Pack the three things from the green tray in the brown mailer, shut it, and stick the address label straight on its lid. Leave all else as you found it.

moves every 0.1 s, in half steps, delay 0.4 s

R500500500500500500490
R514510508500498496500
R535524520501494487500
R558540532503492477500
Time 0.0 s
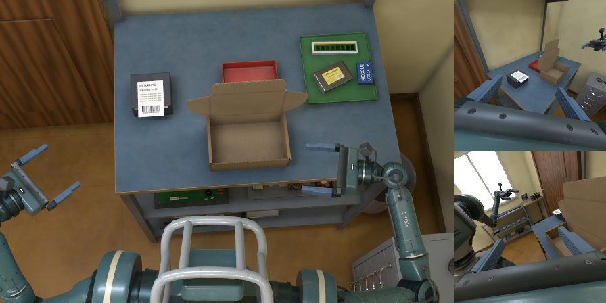C571 R554839356402515514517515598110e621855278 L407828354568527568566518427110e384867267

R574552541503490471500
R584558542503490467500
R589560542503494467500
R591562537503498465500
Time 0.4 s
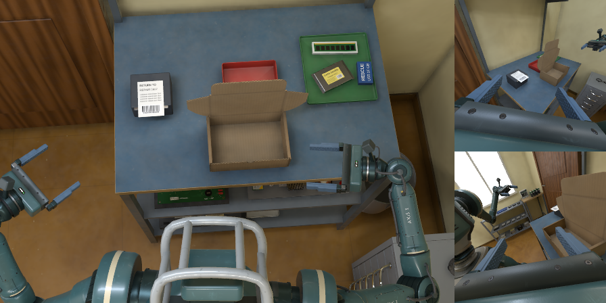C571 R559843358403521512515513598100e621854280 L407828354568527568566518427110e384867267

R592564533502502464500
R597564528502506464500
R597564522502508464500
R600564514500506461500
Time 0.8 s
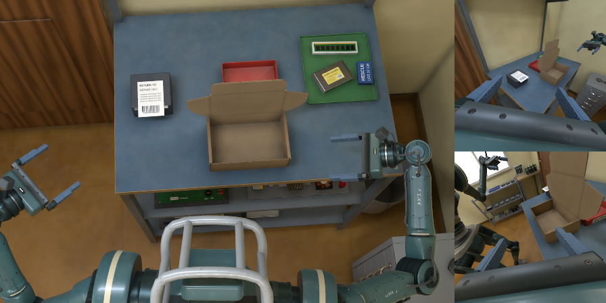C571 R577855367410542507512508599100e621850289 L407828354568527568566518427110e384867267

R601562511500500461500
R603558507500496463500
R603556500500490463500
R592548496498490467500
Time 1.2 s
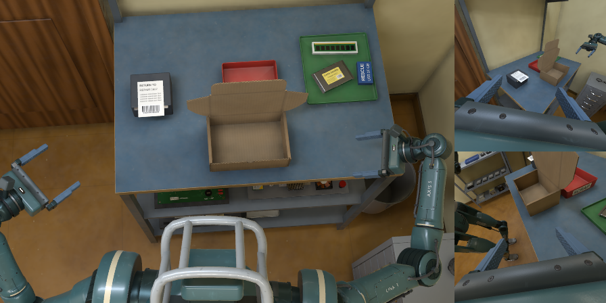C571 R597868372424564511517504599100e621846294 L407828354568527568566518427110e384867267

R575538496500490474500
R546524497500494483500
R520512499
R504502500499500497500
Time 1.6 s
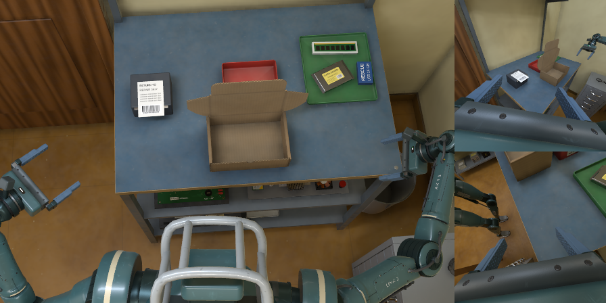C571 R619880372442581507513500599100e620841299 L407828354568527568566518427110e384867267

hold
hold
B501498503
B503494511
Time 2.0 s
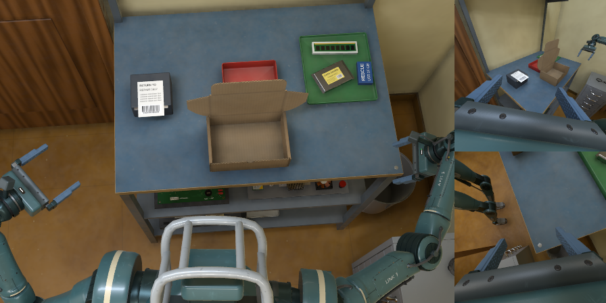C571 R627884371450586505509500600100e620839302 L407828354568527568566518427110e384867267

B505488522
B508482533
B511476542
B514472550
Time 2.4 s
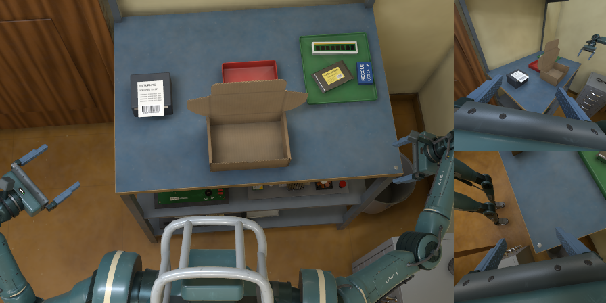C571 R627884372450587504509500600100e620838303 L406828354568527568566518427110e385867267

B516469557
B517466562
B518464565
B518464566
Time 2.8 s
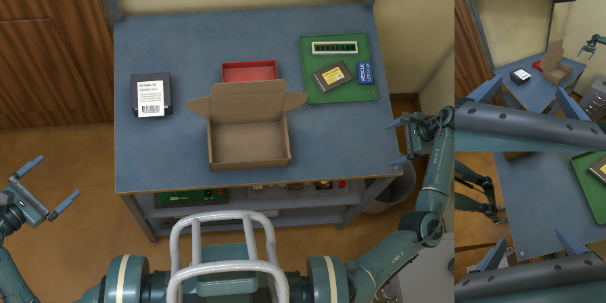C571 R623884388450587499499500600100e623838316 L406828347561527575573518434110e391867260

B518465565
B517467562
B516470556
B513473549
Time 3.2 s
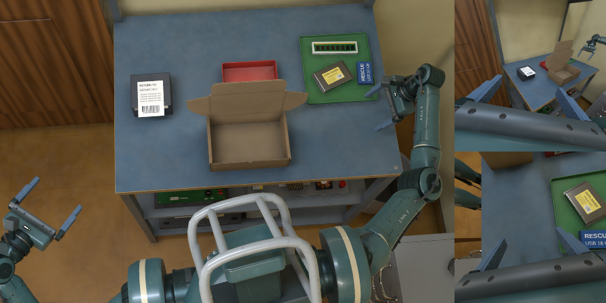C571 R612884415451587490481500598100e625838343 L406828335546527585584519449110e407867248

B511477541
B508483532
B505489521
B502495510
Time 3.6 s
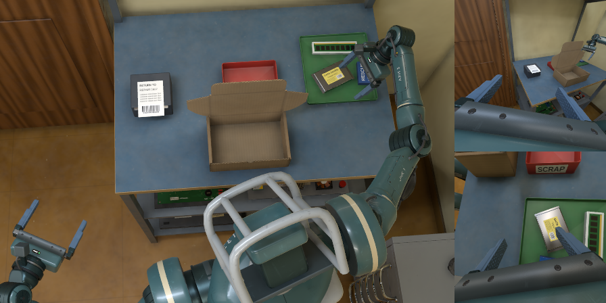C571 R597884439453587482464500593100e622838371 L408828324530527591592519464110e425867238

hold
hold
hold
hold
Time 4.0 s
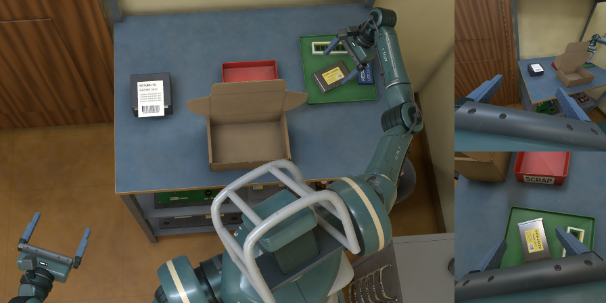C571 R589884449455587478456500590100e619838386 L410828319523527594594518472110e436867234

R488522493
R474546485
R470566484
R476568486500500500493
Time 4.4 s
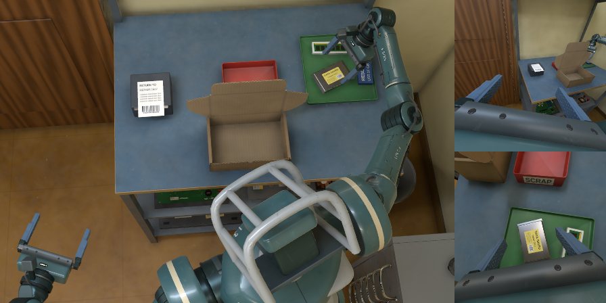C571 R589884449455587478456500590100e619838386 L410828319523527594594518472110e436867233

R482558491
R491540496
R498520499500500500493
hold
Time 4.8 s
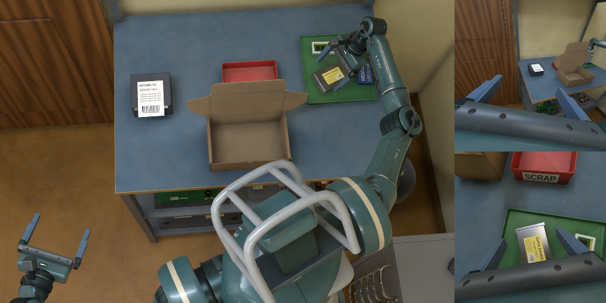C571 R584894446455587478456500590100e619842384 L410828319523527594594518472110e436867233

R501502498500498500496
hold
hold
hold
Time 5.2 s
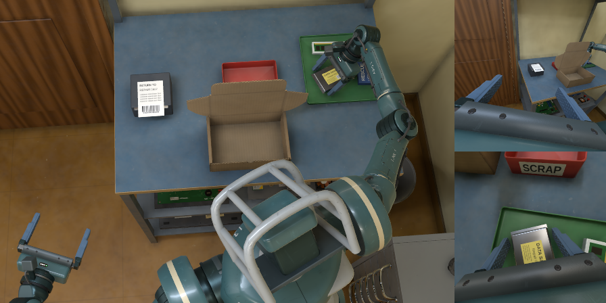C571 R582901445455587478456500590086e617846384 L410828319523527594594518472110e436867234

R500502500500500500495
hold
R500502500500500500495
hold
R500502500500502500495
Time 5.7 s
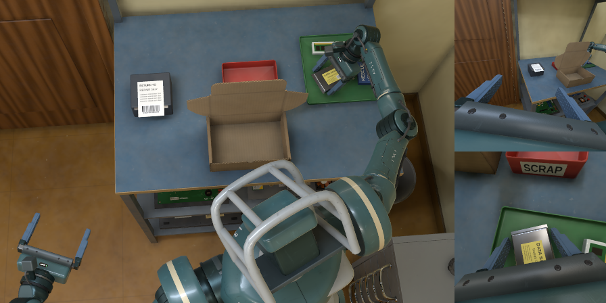C571 R582901445455587478455500589082e617846384 L410828319523527594594518472110e436867234

hold
R500492500
R498472499
R493442495500502500500
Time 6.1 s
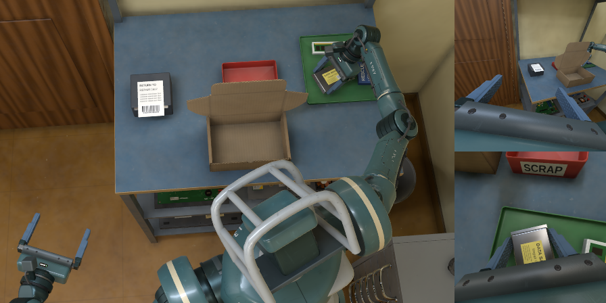C571 R582901445455586478455500589074e617846384 L410828319523527594594518472110e436867234

R486414488499504502500
R480398481499506504500
R475392477498508506500
R470394473496510505500
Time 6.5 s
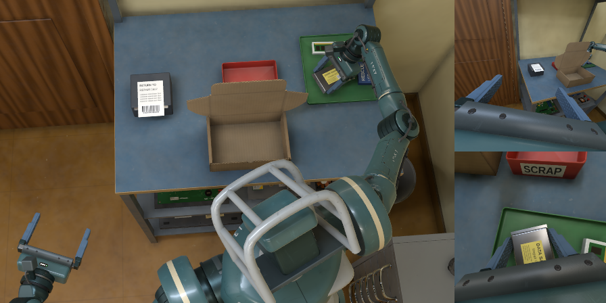C571 R582899445455586478456500590074e618845383 L410828319523527594594518472110e436867234

R464396471498512506500
R463398470497512507500
R461398467497512507500
R460400465497512507500
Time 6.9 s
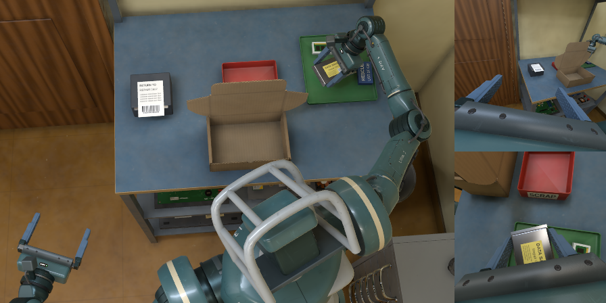C571 R578879442452586479460500592074e625840381 L410828319523527594594518472110e436867234

R459402462497512507500
R458404459497514507500
R453408455498514506500
R449414449499514504500
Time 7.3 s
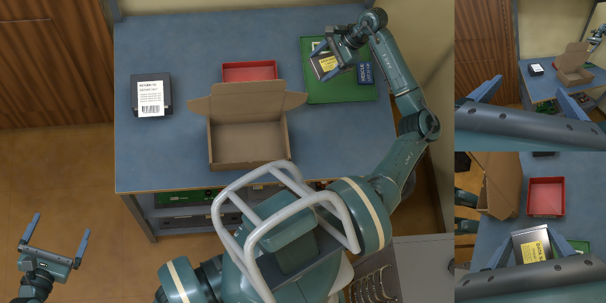C571 R571858435447583482468500595074e629836380 L410828319523527594594518472110e436867234

R448420442499514504500
R445436433500514504500
R441454422499512502500
R438480417498510499500
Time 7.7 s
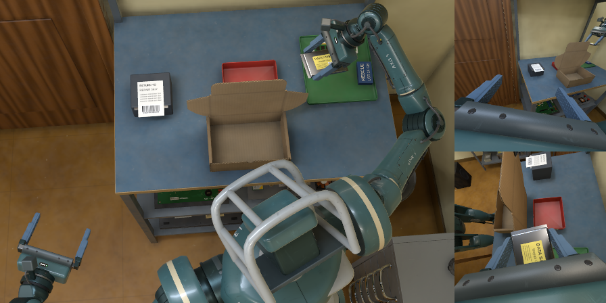C571 R562838427442580487478500597074e630831381 L410828319523527594594518472110e436867234

R439506415500508496500e486510509
R439532422500508496500
R434552433500506496500
R433568452500504494500
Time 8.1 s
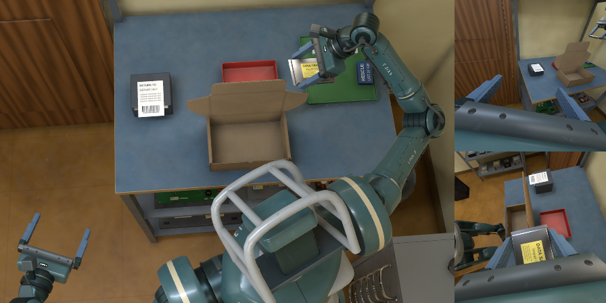C571 R550824413440579492487500599074e629829382 L410828319523527594594518472110e436867234

R435582468500502494500
R438590482500502494500
R443592492500500496500
R444594499500500496500
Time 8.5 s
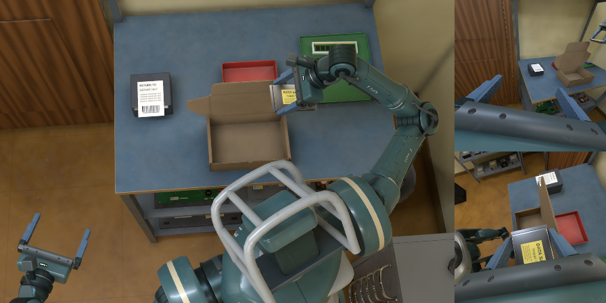C571 R537830397442581496493500600074e625831384 L410828319523527594594518472110e436867233

R447596504500500494500
R445594504
R443594503500498496500
R447584503
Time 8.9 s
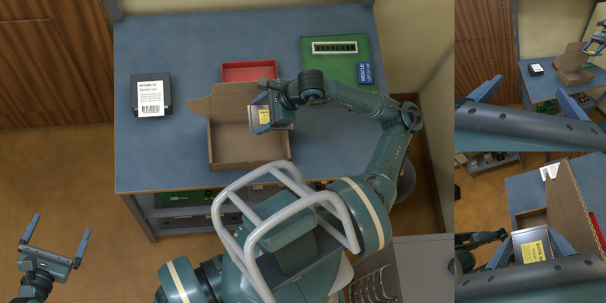C571 R523848392446584497494500600074e618839386 L410828319523527594594518472110e436867233

R456568502501500498500
R471542501
R487518499
hold
